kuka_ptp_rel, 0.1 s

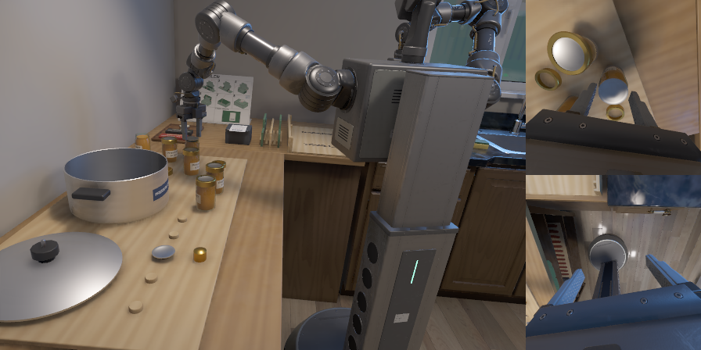R joints 139 28 -97 131 -71 43 -161, 353 -160 335, 0 0 -100, 0 -100 0, 110. L joints -44 132 -2 86 -36 32 -22, 474 618 117, 0 0 -100, 62 -79 1, 58. Torso joints 747. Base. Camera -896 619 508, 91 -20 -37, -19 -98 7

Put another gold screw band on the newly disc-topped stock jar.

R: PTP_REL {A1 0.02, A2 0.05, A3 0.02, A4 0.06, A5 0.01, A6 0.01, A7 0.03}
L: PTP_REL {A1 1.16, A2 0.27, A3 -0.36, A4 0.27, A5 -0.59, A6 0.54, A7 0.07}
